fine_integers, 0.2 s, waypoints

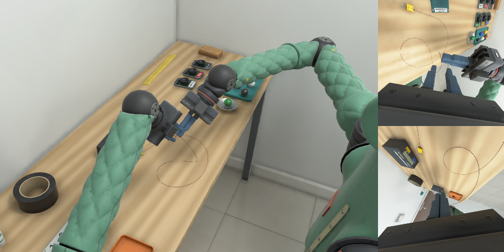R 607 -163 144, 34 70 -63, -85 -7 -53, 1. L 600 -117 176, -15 -62 -77, -33 -70 63, 24. Camera 254 610 834, 30 -73 -62, -91 -41 4
60691,-16275,14431,-18169,13393,2025,53,60034,-11664,17616,24013,-4833,-301,2408

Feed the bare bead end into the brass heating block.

60684,-16286,14430,-18181,13391,2009,342,59059,-12617,16143,24017,-4839,-304,2408
